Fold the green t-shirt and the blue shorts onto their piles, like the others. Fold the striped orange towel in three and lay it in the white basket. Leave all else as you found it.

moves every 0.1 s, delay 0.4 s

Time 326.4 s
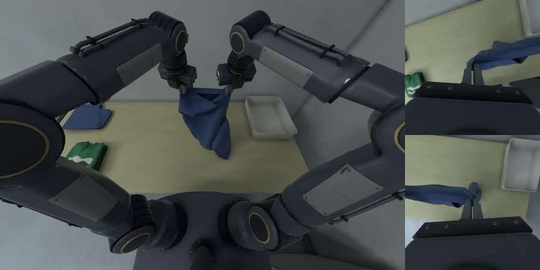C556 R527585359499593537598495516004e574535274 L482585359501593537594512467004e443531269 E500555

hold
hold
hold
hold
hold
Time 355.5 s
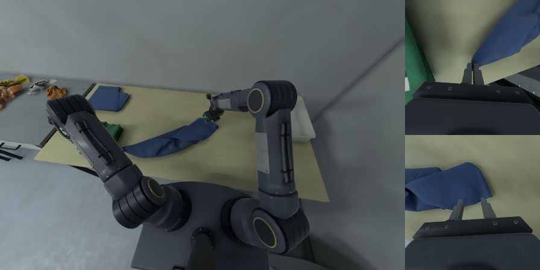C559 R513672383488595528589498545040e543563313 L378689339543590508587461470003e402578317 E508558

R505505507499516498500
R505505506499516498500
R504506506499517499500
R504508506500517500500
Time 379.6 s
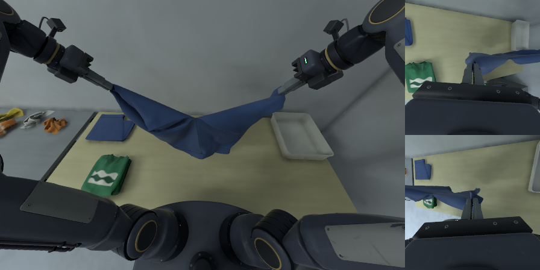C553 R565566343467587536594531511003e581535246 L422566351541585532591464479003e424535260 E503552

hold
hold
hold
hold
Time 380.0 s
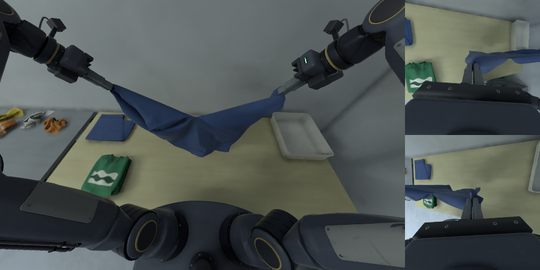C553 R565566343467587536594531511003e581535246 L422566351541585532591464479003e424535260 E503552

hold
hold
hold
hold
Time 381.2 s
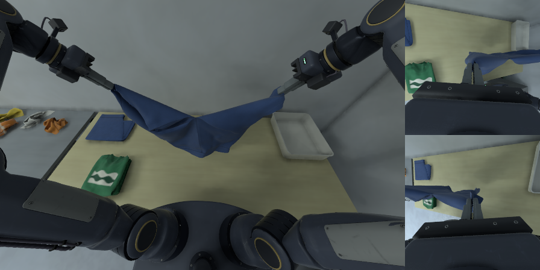C553 R565567346467587537594531511003e581535247 L423567353541585533591464479003e424535262 E503552

R508511523505501499500 L507510523505498501500
R508511522505501500500 L508511522505498501500
R509510522504502500500 L507511522505498501500
R508510523504502499500 L508510523505498501500
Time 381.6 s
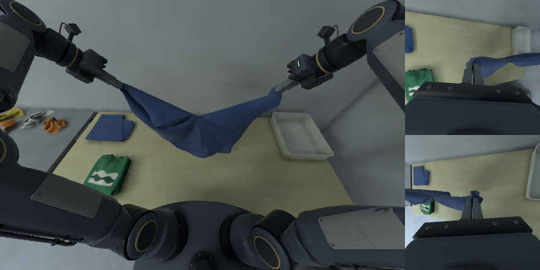C553 R568572355469585542595529510003e578534253 L426572363539584538592466479003e425535266 E503552

R508511523505501499500 L507510523505498501500
R508511523505501499500 L508511523504498501500
R509510523505502499500 L507511523504498501500
R508510523504502499500 L507510523505498501500
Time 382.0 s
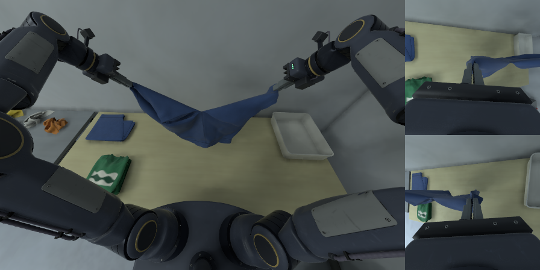C553 R572577365470583548595528510003e576534260 L430577373537581544593469479003e427535271 E503552

R508511523504501500500 L507511523505498501500
R508511522505501500500 L507511522505498501500
R509510523505502499500 L508511523504498501500
R508510523505502499500 L508510523504498501500
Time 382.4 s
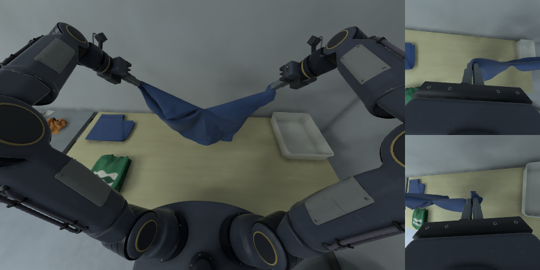C553 R575582376473580554596527509003e574535267 L433582383535579550594471480003e429536277 E503552

R508511523504502499500 L508510524505498501500
R508510522504501499500 L507510523505498500500
R508510522505501500500 L507510522505498500500
R508510523505502500500 L507510522505498501500
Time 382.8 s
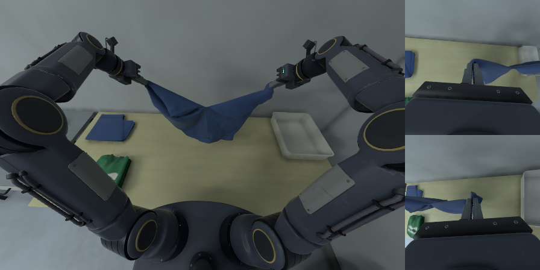C553 R578587386474577559596525509003e573537275 L436587393533577555594473481003e431538284 E503552

R508511523505502499500 L508510523505498501500
R508510522504501499500 L507510522504498501500
R507508517503501499500 L505508518504498501500
R505505512503501500500 L504505512
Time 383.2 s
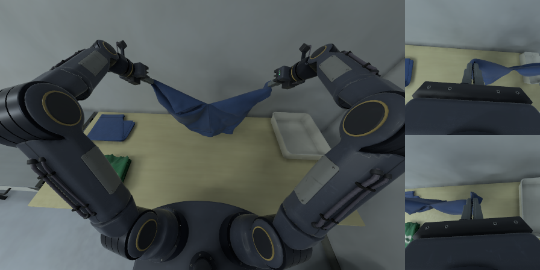C553 R582592396476573564597525508003e574541283 L440592403531573561595475481003e433540290 E503552

R502502505 L502502505
L500500500501500500500
hold
hold
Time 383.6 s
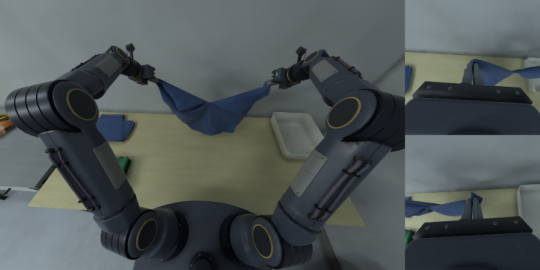C553 R584596404478570568597523508003e574544289 L442596411529570565596477482003e435543296 E503552

R500504493500498498500 L500504493500502502500
R500510486499496497500e499497495 L499510486499504503500
R499518477498494496500 L499518477499505504500
R498523472498493496500 L498523472498506504500e496494488
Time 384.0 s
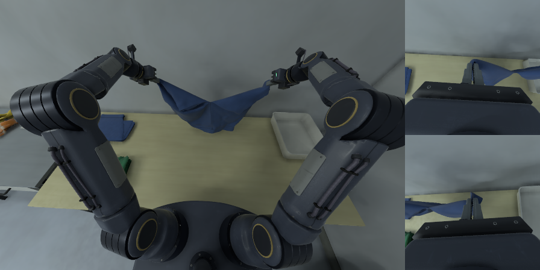C553 R584596404478570568597523508003e575544290 L442596412529570565596477482003e434543296 E503552

R498526469498494496500 L498526470498506504500
R499526470498495496500 L498525471499505504500
R499527470498495496500 L498526470499505504500
R499527470498494496500 L498527469498505504500
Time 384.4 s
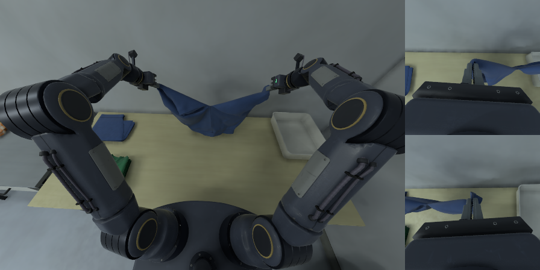C553 R584604397476572565597519515003e576542285 L442604404530573562595481475003e433541292 E503552

R498526470497494496500 L498527470498506504500
R498527470497493496500 L499528470498507504500
R498527470497492496500 L498527471497507504500
R499527470497492496500 L498526470497507504500
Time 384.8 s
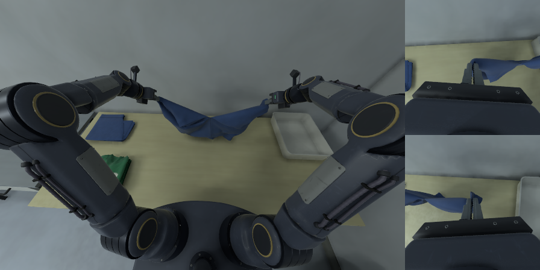C553 R583615385476575561597514521003e578540279 L441615392530575558594486469003e429539286 E503552

R499527471497493497500 L499526471498507504500
R499527470498494497500 L498528470498507504500
R499527471498494496500 L498528470498506504500
R498527471498494496500 L498527470498506503500
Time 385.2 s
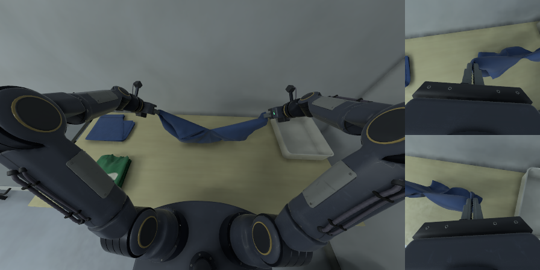C553 R583627373474579555595510531003e581540275 L441627380532579552591490460003e426539283 E503552

R499527471497494497500 L498527471498506503500
R499527470497494497500 L498527471498506503500
R498527470498494497500 L499527471498506504500
R499527470498494497500 L498526471498505504500
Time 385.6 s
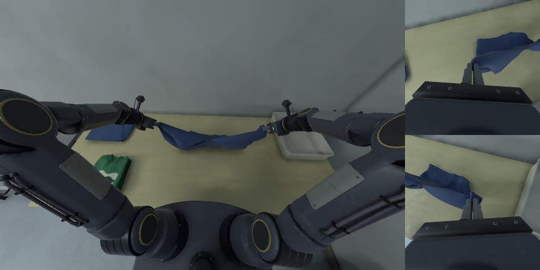C553 R582639361473582551592506539003e583540273 L440639368532582547587494452003e424539281 E503552

R499527470498494497500 L498527470498505503500
R499526471498494497500 L498527470498506503500
R499527470497494496500 L498527470498507504500
R499526470497494496500 L499526470498507504500
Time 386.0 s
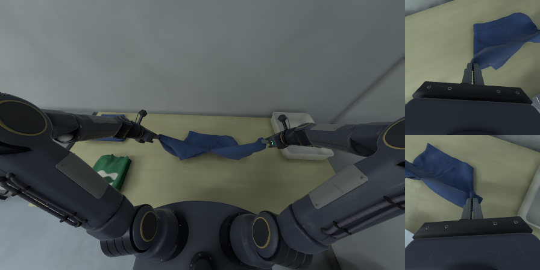C553 R581651349473585545589504546003e586541273 L440651356532585542583496445003e421541281 E503552

R498527469497494497500e508507506 L499527469497506503500
R498526469497494498500e510508506 L498526469497505502500
R499526470496495498500e513510506 L498525470497505502500
R499526469496495498500 L498525469497504503500
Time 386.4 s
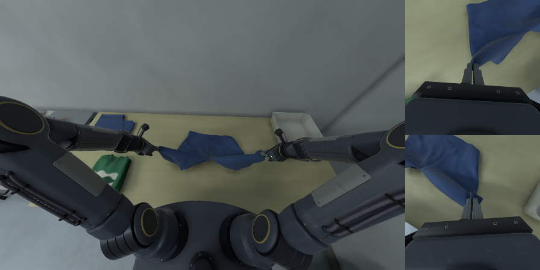C553 R581662337473588540584501554003e590543274 L439662344531588537578499437003e416543283 E503552

R498526468496495498500 L499526468496504503500
R498525469496495498500 L499526469496505502500
R499525469496495498500 L499526469496505502500
R498526468496495498500 L498526468496505502500
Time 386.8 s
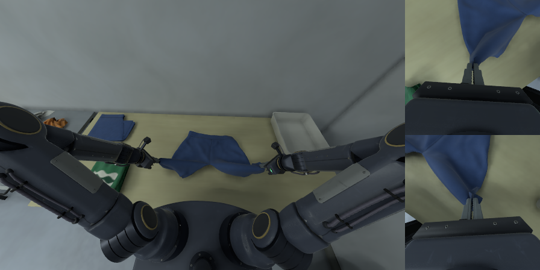C553 R580673324473590533580502560003e596548276 L438673332530590530573498432003e408548285 E503552

R499526467496495498500 L498526468496505502500
R498525467496494498500 L498525468496505503500
R499524469496494497500 L498524468496505503500e477527502
R498524469495495498500 L499524468496505503500
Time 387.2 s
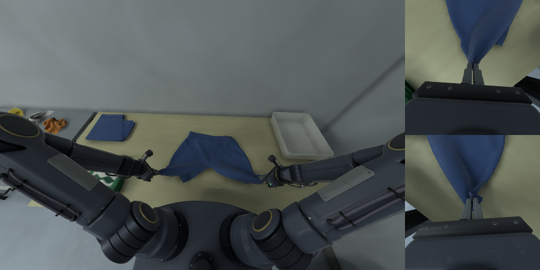C553 R580684312473593527576503565003e606555275 L438684319529593523569497427003e399557287 E503552

R499520474496496498500 L499520474496505502500
R499514480497497498500 L499514481497504502500
R500507489498498499500 L499507489
L499502495
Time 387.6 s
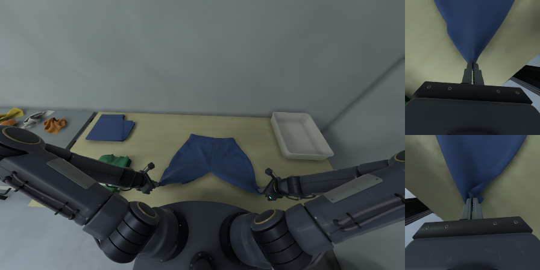C553 R579695299474595519571505570003e617566273 L437695306527595516563495423003e388569287 E503552

hold
hold
hold
hold
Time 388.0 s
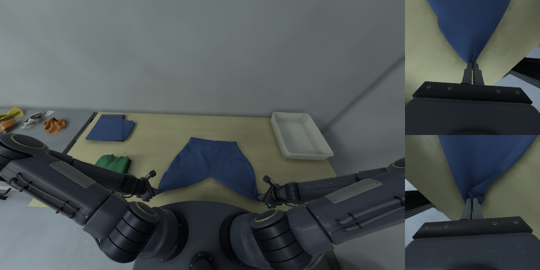C553 R579699294475596515569507572003e620570272 L437699301526596512561494421003e386574288 E503552

R499500499 L499500499
R498500498 L498500498
hold
L499500499
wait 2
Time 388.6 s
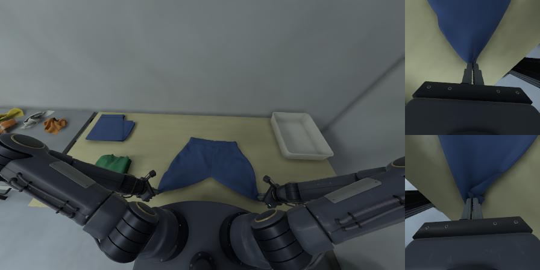C553 R578699294475596515569507572003e620571272 L436699301526596512561494421003e386573288 E503552

E499504
E494519
E489537
E487543
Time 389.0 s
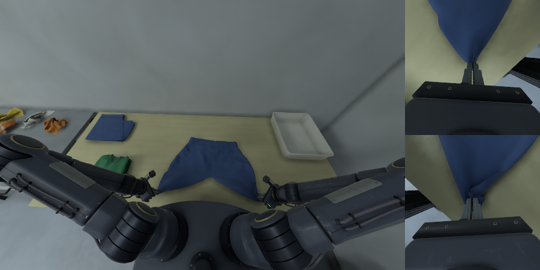C553 R578699294475596515569507572003e620571272 L436699301526596512561494421003e386573288 E503552

E490533
hold
hold
hold
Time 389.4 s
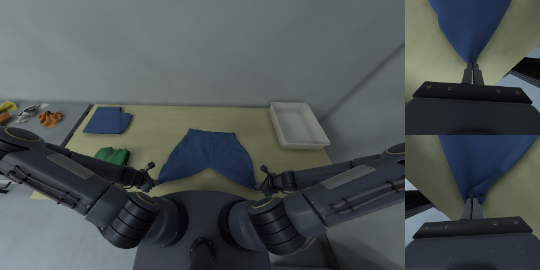C559 R576697298474596514566507574003e619569278 L434697301526596513563494423003e384571286 E501558

hold
hold
hold
R500508498 L500508497
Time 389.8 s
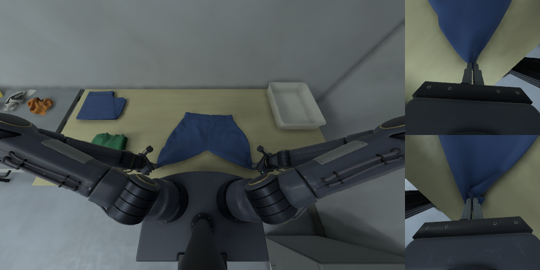C563 R575696301474596514565507576003e618567281 L432696301526596514565494424003e383570285 E500562

R500515497 L500515496
R500513497 L500513497
hold
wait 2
R501501500500500499540 L500499499500500500540
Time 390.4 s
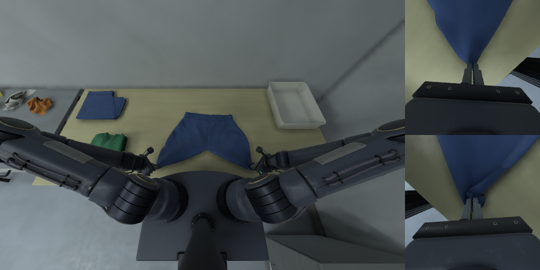C563 R574700300474595514565507576003e621573281 L433700300526596514565494424003e379576285 E500562

hold
L500500499
hold
hold
hold
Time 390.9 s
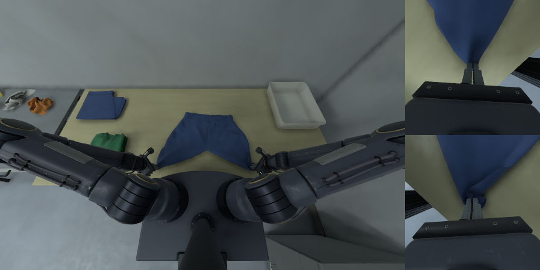C563 R574700300474596514565507576003e622573281 L432700300526596514565494424003e379576285 E500562

hold
hold
hold
hold
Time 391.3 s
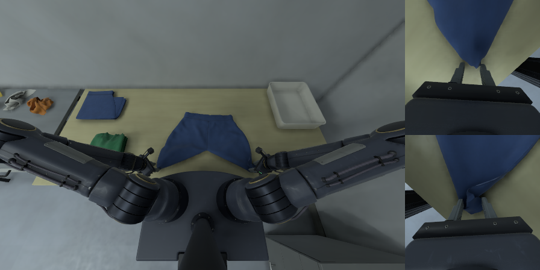C563 R575700300475596514565506576043e622573281 L432700300525596514565494424043e379576285 E500562

R501490499500501499500 L500490500500499501500
R502479501500501498500 L500479501500498502500
R502468503500502497500 L499468503500498503500
R501462506500503497500 L499462506499497503500
R497463513500508498500 L502462515500493503500
R494470521501512499500 L507470523502490502500
